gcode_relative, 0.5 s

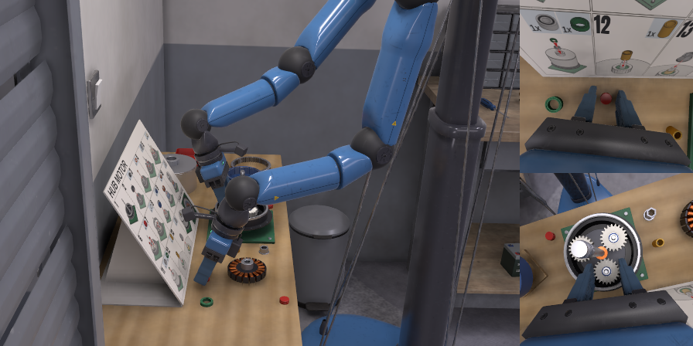R 463 101 71, -37 4 -93, 10 100 0, 44. L 511 350 19, 37 -7 -93, -18 -98 0, 36. Base. Camera 434 1633 838, -3 -91 -41, -100 2 3

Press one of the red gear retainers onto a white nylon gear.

T1 G91 G1 X0.2 Y0.1 Z3.8 A0.0 B0.0 C0.0 S59.2
T2 G91 G1 X-0.2 Y-2.1 Z2.7 A0.0 B0.0 C0.0 S0.1
